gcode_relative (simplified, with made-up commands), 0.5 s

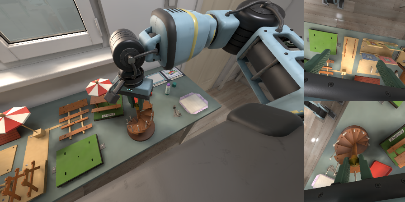R 422 -85 199, 0 0 -100, 65 76 0, 21. L 323 389 291, 0 0 -100, 0 100 0, 110. Base. Head -26 51. Camera 182 -33 524, 56 -27 -78, -43 -90 0

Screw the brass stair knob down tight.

T1 G91 G1 X-0.8 Y0.1 Z-0.2 A0.1 B0.1 C-59.5 S12.1
